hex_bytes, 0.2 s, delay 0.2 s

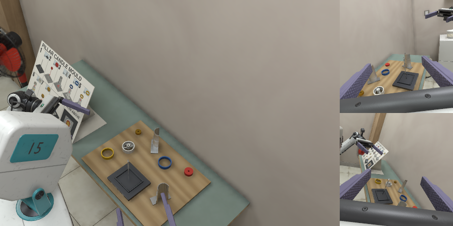R -23 962 503, -25 10 96, 93 -24 27, 128. L -287 1040 878, 94 13 -33, -33 0 -94, 128. Camera 1291, 5 74 68, 100 -6 0

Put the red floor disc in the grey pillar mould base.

8008008008008008000008798088DF7367F9800500
